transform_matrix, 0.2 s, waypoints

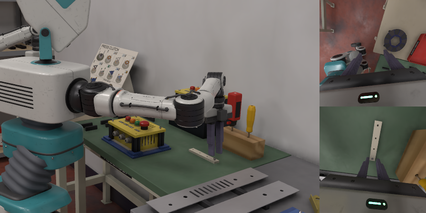R 382 -519 43, -4 -10 -99, 93 -37 0, 27. L 316 300 168, 0 0 -100, 100 4 0, 84. Base. Camera -907 -1059 598, 82 50 -27, 53 -85 3
right matrix: 0.366 0.930 -0.038 0.382 0.925 -0.368 -0.097 -0.519 -0.104 0.000 -0.995 0.043; gripper: 0.027
left matrix: -0.036 0.999 0.000 0.316 0.999 0.036 0.002 0.300 0.002 0.000 -1.000 0.168; gripper: 0.084
base: 0.000 0.000 0.000

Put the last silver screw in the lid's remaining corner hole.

right matrix: 0.363 0.931 -0.038 0.383 0.927 -0.365 -0.091 -0.519 -0.098 -0.002 -0.995 0.030
left matrix: -0.035 0.999 0.000 0.315 0.999 0.035 0.002 0.301 0.002 0.000 -1.000 0.168
